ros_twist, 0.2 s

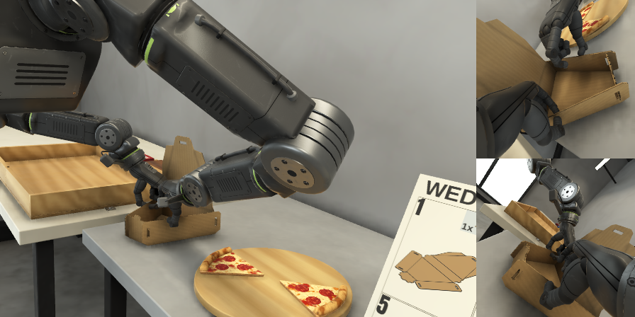R 375 -11 859, 15 41 -90, 32 84 44, 26, tips 15 13 90, 13 66 92, 5 37 62, -8 34 55, -18 33 50. L 414 78 835, 0 -1 -100, -59 81 0, 0, tips 13 -26 91, 17 -37 89, 5 -37 53, -8 -36 47, -19 -35 43. Base. Camera -243 -665 1190, 78 59 -21, 61 -79 7

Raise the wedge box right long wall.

right_twist: {linear: {x: -0.010, y: -0.105, z: 0.077}, angular: {x: -0.21, y: 0.05, z: -0.07}}
right_gripper: {position: 0.024}
right_thumb: {thumb_x: 0.000, thumb_y: 0.000, thumb_z: 0.000}
right_index: {index_x: 0.000, index_y: 0.000, index_z: 0.000}
right_middle: {middle_x: 0.000, middle_y: 0.000, middle_z: 0.000}
right_ring: {ring_x: 0.000, ring_y: 0.000, ring_z: 0.000}
right_little: {little_x: 0.000, little_y: 0.000, little_z: 0.000}
left_twist: {linear: {x: 0.000, y: 0.000, z: 0.000}, angular: {x: 0.00, y: 0.00, z: 0.00}}
left_gripper: {position: 0.000}
left_thumb: {thumb_x: -0.016, thumb_y: 0.025, thumb_z: 0.017}
left_index: {index_x: -0.010, index_y: -0.036, index_z: 0.026}
left_middle: {middle_x: 0.000, middle_y: 0.000, middle_z: 0.000}
left_ring: {ring_x: 0.000, ring_y: 0.000, ring_z: 0.000}
left_little: {little_x: 0.000, little_y: 0.000, little_z: 0.000}
cmd_vel: {linear: {x: 0.000, y: 0.000}, angular: {z: 0.00}}
